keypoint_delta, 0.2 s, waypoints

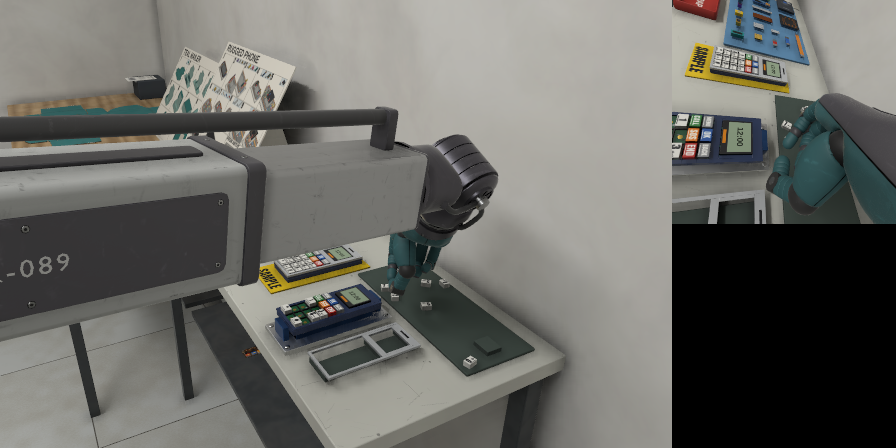R 83 428 685, -21 97 -12, 1 13 99, 0, tips 18 35 104, 19 60 105, 6 36 86, -9 31 79, -18 32 70. Base. Camera 479, 0 43 90, 100 -1 0

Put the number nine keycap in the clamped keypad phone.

R518503497481498513492498511t500499500i499500500m500500500r500500500l501500500 B500500500
